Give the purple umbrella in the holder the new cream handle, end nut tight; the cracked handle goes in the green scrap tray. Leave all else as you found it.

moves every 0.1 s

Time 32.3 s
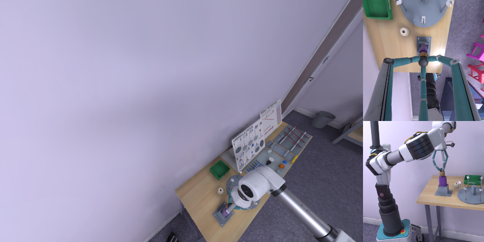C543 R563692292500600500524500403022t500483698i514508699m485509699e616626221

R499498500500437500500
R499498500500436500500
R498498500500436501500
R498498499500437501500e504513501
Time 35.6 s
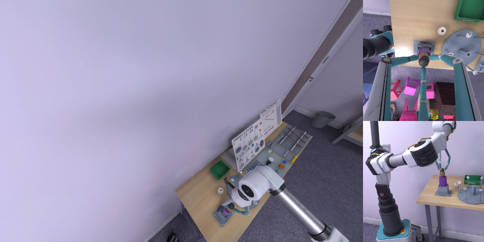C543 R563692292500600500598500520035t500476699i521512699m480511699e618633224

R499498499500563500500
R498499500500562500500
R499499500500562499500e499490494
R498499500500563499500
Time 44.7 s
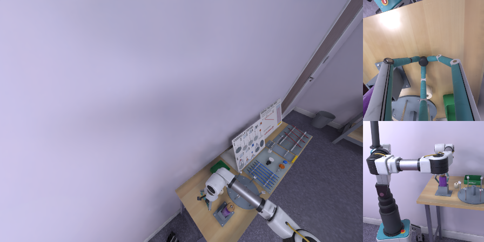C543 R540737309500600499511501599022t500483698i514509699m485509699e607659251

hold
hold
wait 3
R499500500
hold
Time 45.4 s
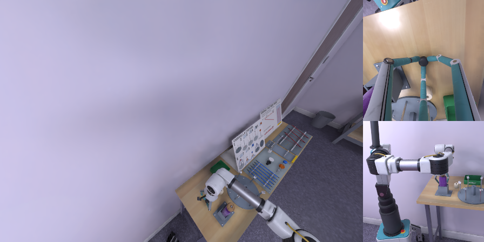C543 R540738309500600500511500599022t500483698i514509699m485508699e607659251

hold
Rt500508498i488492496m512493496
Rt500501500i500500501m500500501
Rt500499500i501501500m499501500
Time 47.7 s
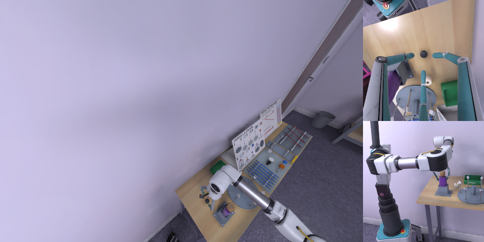C543 R542720308498600503515497599060t500464700i531518699m468518699e609651247

R518439485504507504500e517476468
R523441481504507503500e518476463
R529445478503506503500e519481458
R533450475503506503500e520487453
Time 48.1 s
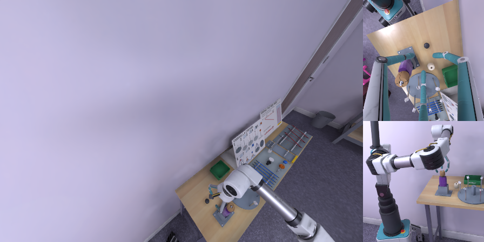C543 R549698302494599509523492597060t500464700i531518699m468518699e616642234

R534460474503506504500e518492452
R532472475503505503500
R525488480502504502500
R517502485501503501500
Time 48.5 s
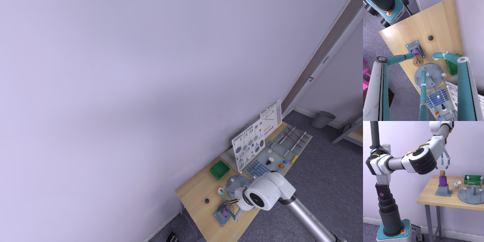C543 R561687294491599514530489595060t500464700i531518699m468518699e621640218

R509514492
R503521497
R499521500
R498518500
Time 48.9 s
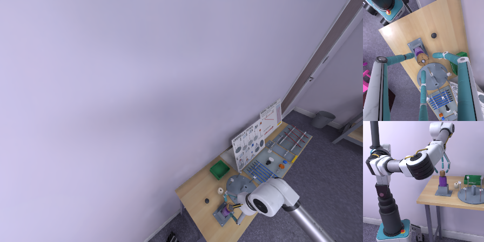C543 R563694292490599514532490594060t500464700i531518699m468518699e623644214

R498510500
hold
hold
R499500500
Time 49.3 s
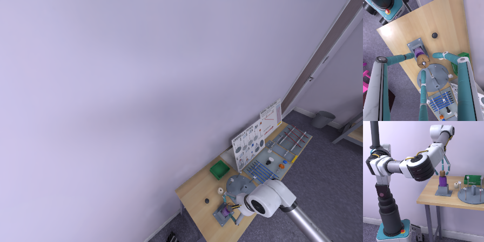C543 R563697292490599514532490594060t500464700i531518699m468518699e623646214

hold
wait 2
Rt500503500i498499500m502499500
Rt500509500i493496500m507496500
Rt500512500i490494500m510494500
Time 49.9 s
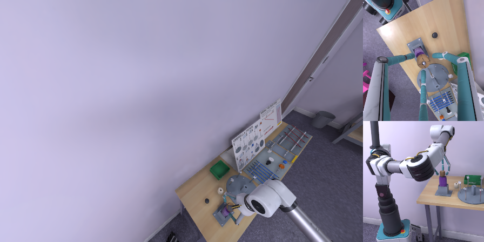C543 R564697292490599514532490594053t500468700i528516699m471517699e623646214

Rt500506500i490494500m510494500
Rt500506500i496498500m504498500
Ri497498500m504498500
Rt500507498i493496498m507496498
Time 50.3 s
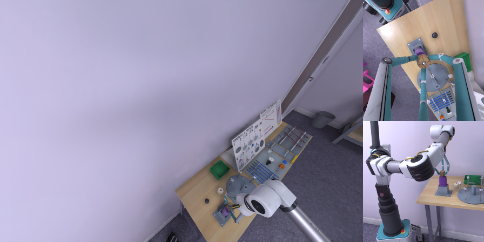C543 R564697292490599514532490594036t500476700i521512700m478513700e623646214

Rt500511496i484491495m515491495
Rt500516494i479488492m521487492
hold
Rm521489493
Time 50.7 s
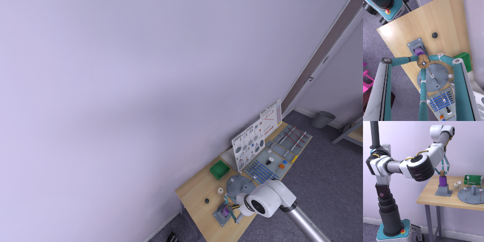C543 R564697292490599514532490594033t500478698i519512699m480512699e623646214

Rt500514496i481488493
hold
hold
R498491500
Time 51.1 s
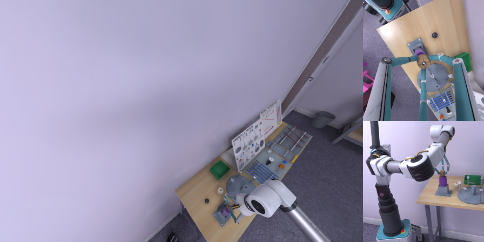C543 R564697292490599514532490594032t500478698i519512699m480512699e623646214

R498484500
R498478500
R498477499
R499476500
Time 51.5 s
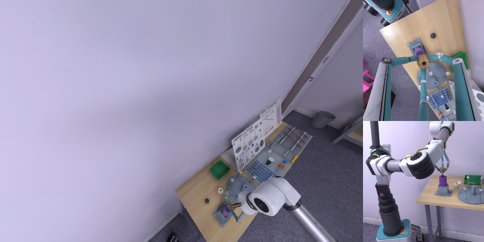C543 R563690292490599514532490594032t500478698i519512699m480512699e623643215

R499475500
R498477500e498490500
R498480500e499491498
R498487499
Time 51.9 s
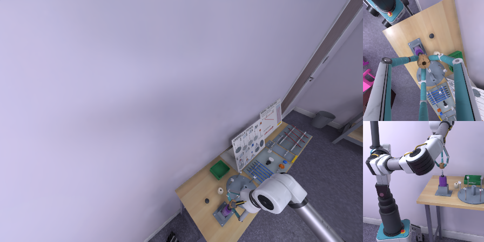C543 R564682292490599514532490594032t500478698i519512699m480512699e622639216

hold
hold
hold
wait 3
R500498509500501500500i480488492m522489492
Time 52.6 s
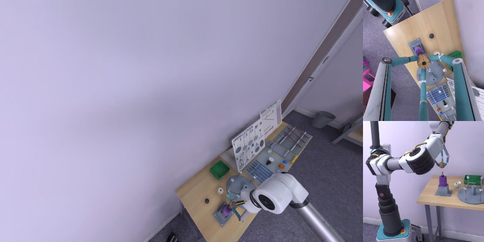C543 R563681292490599514532490594032t500478698i519512699m480512699e621638215

R501498520500502500500
R503504534500504500500
R504511544500505500500
R505518551500506500500
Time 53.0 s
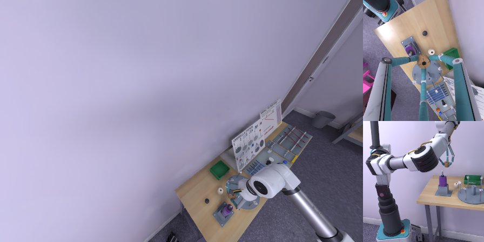C543 R565684304490599514536490593032t500478698i519512699m480512699e619639223

R505522554501506499500e488506533
R505525554501506499500e487506532
R505525554501506499500
R506527554501506500500
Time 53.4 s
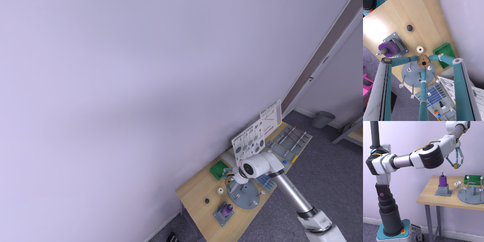C543 R568693324492599514543491590032t500478698i519512699m480512699e614641236

R506528554501506500500
R506529553501506499500
R505530551501506499500
R505530550502506499500
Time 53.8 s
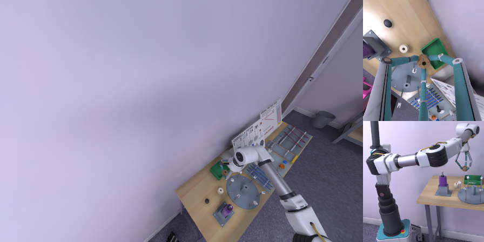C543 R570703341493599514549491587032t500478698i519512699m480512699e607646249

R505531548502506499500
R504528541502506499500
R502526533501505499500
R502519522
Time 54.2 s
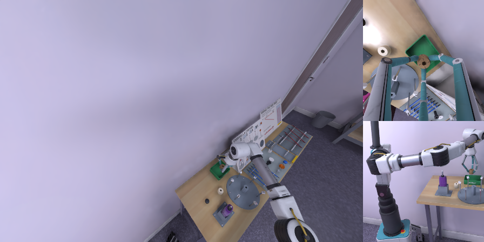C543 R572715357494599515555490583032t500478698i519512699m480512699e599651259

R501514513501502500500
R500507505
R499503502
hold
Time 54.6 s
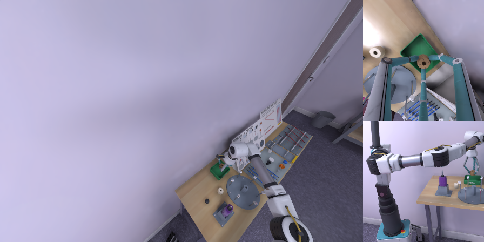C543 R573718360494599516556490582032t500478698i519512699m480512699e597653261

hold
Rt500513497i479489492m522490492
hold
hold
R498509500
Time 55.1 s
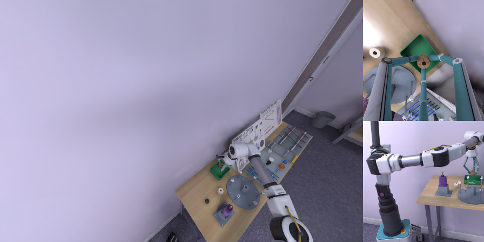C543 R573718360494599516556490582032t500478699i519512699m480512699e597653261

R498520500
R498530500
R499531500
R499525500
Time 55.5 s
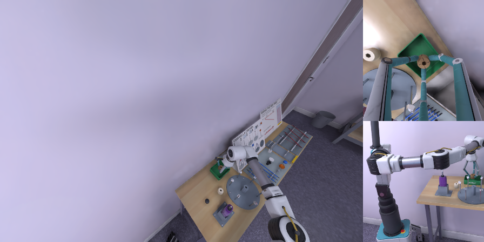C543 R572726360494599516556490582032t500478699i519512699m480512699e597658261

R499518500
R499511500
R498508499
hold
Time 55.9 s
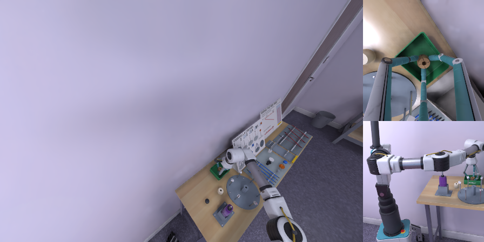C543 R573733360494599516556490582032t500478699i519512699m480512699e597661261

hold
R499499500
hold
hold
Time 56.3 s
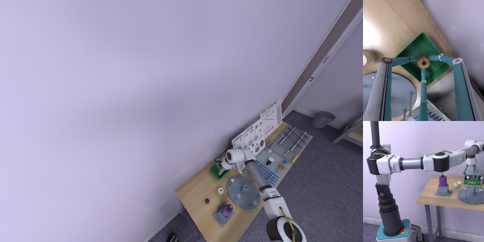C543 R573733360494599516556490582032t500478699i519512699m480512699e597661261

Rt500510498i484492495m517492495
Rt500503499i495497498m506497498
Rt500499500i501500500m499500500
Rt500499500i501501500m499501500
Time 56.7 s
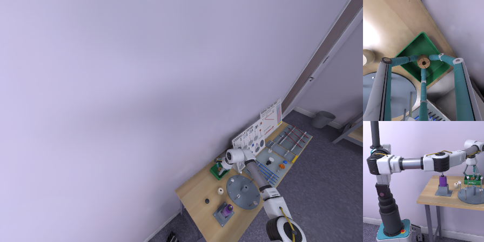C543 R573733360494599516556490582036t500476699i521512699m479513699e597661261

Rt500499500i501501500m499501500
Rt500498500i501501500m498501500
Rt500496500i503502500m497502500
Rt500497500m498501500
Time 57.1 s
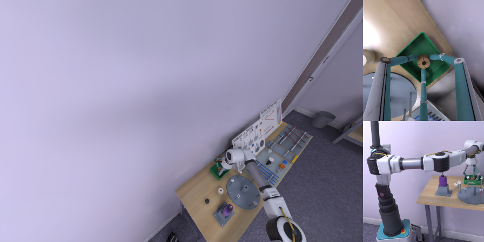C543 R573733360494599516556490582042t500473699i523514699m476514699e597661261

Rt500498500
Rt500498500i501500500m499500500
Ri501500500
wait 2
R499487499
R499476499
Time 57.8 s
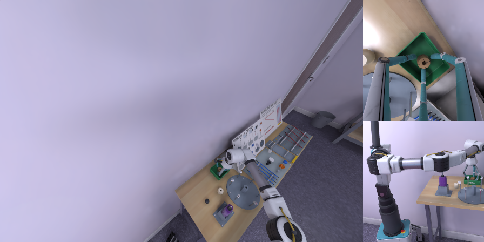C543 R572733360494599516556490582046t500471699i525515699m475515699e597660261

R498468498500503500500
R497469494498507500500
R495469485497515501500
R493469473495523502500
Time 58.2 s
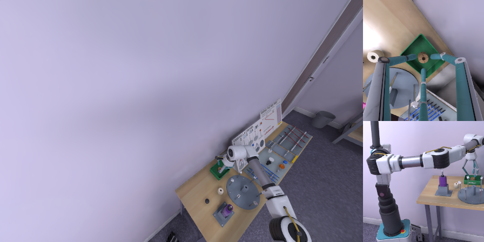C543 R572722358495599515563491577046t500471699i525515699m475515699e597655260

R491470461494529502500
R489473454493532502500
R488479449493533502500e518484477
R487487447493533502500
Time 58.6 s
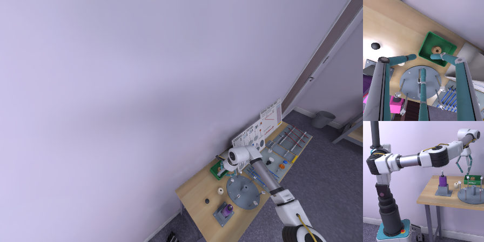C543 R569712343497599510587498549046t500471699i525515699m475515699e604648253

R488499449493533501500
R488511455494531500500
R491522467494528500500
R493527478495524500500
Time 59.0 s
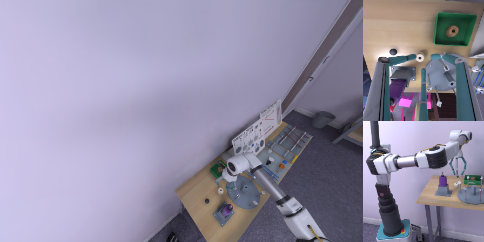C543 R566714328499600504599500516046t500471699i525515699m475515699e609648246

R496524489496518500500
R497518495497512500500
R498509499
R499504500
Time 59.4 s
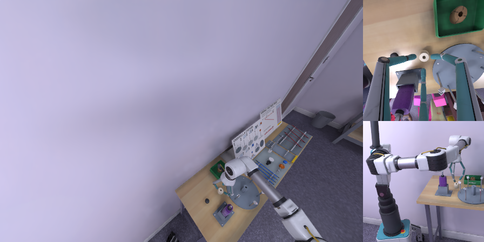C543 R565723323499600500600501494046t500471699i525515699m475515699e610651246

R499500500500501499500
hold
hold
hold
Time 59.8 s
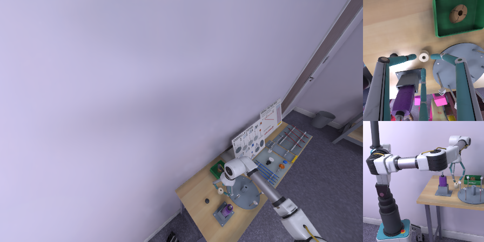C543 R565723323500600500600500493046t500471699i525515699m475515699e609651247

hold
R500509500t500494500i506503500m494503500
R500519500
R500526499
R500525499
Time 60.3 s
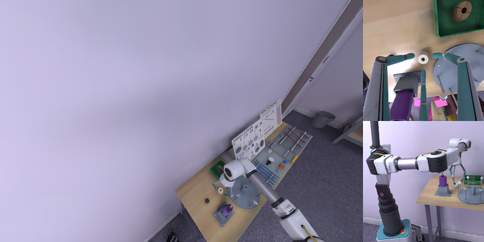C543 R565729323500600499600500493058t500465699i531518699m470517699e610654247

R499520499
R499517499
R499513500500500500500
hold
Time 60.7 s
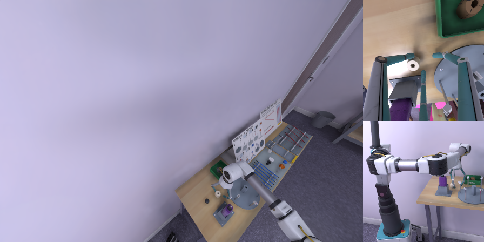C543 R565735323500600499600500493058t500464699i531518699m469518699e610657246

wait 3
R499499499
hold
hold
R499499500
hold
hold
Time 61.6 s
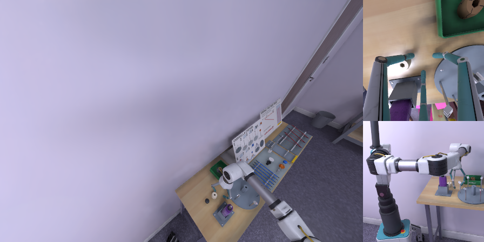C543 R565736323500600500600500493058t500465699i531518699m469518699e610658246

R499489500
R499479500
R498471500
R498471499
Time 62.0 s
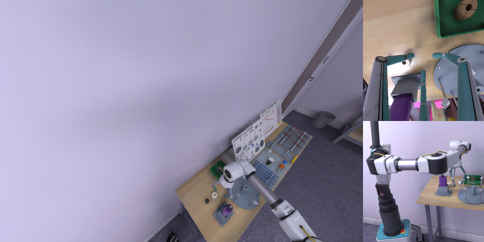C543 R565730323500600500600500493058t500465699i531518699m469518699e610655246

R499476500
R499483500
hold
R498496500
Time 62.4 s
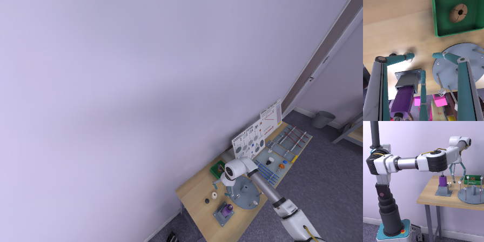C543 R565724323500600500600500493058t500465699i531518699m469518699e610652246

R499498499
R499498499
hold
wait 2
R499499493498495499500
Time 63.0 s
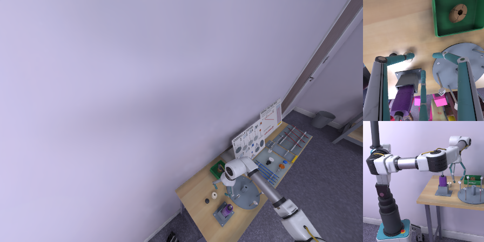C543 R565723323500600500600500493058t500465699i531518699m469518699e610652246

R498499485496488497500e501495498
R498498476493481496500
R498498471492478496500
R499498471491478496500
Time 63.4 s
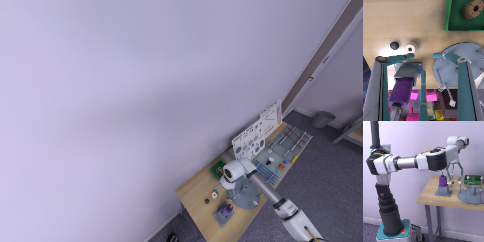C543 R565723315504600493599496513058t500465699i531518699m469518699e610650245

R499499474492481497500
R499499481493486498500
R498499488495491499500
R499499493497495499500
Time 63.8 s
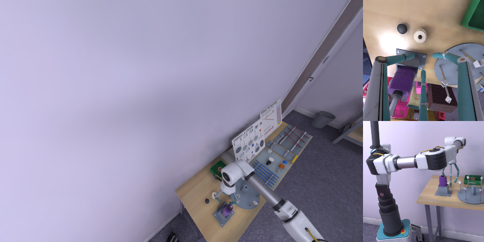C543 R566723307509599486595496532058t500465699i531518699m469518699e610649245

R498499497
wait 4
R499499499
hold
hold
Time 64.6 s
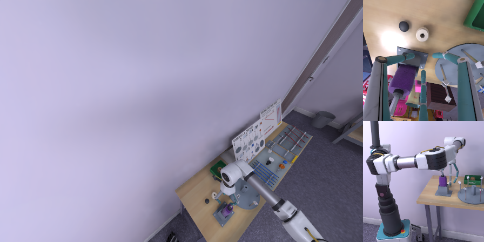C543 R566723307510598486594496534058t500465699i531518699m469518699e610649245

R496499502500494502500
R492499504501487503500
R488499507502479505500
R485498509503475506500
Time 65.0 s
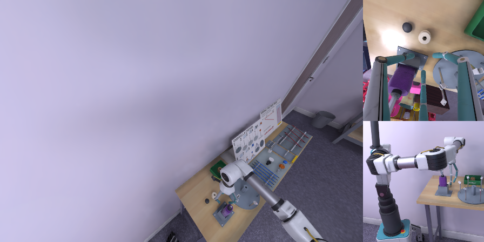C543 R564723308508599488589498546058t500465699i531518699m469518699e610649245

R484498510503471506500
R483499510503470506500
R483499510504470505500
R484499510504471505500
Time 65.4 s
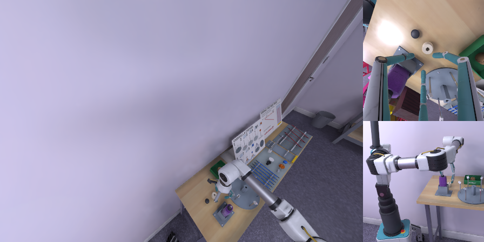C543 R558723312504600494566502575058t500465699i531518699m469518699e609651247

R486499509504474504500
R488499507503479503500
R491499505502485502500
R494499503502490502500e501500499
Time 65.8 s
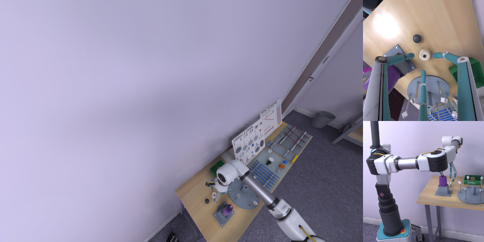C543 R554723315501600498544501590058t500465699i531518699m469518699e609653248

R496499502
hold
R498499500500499500500
hold
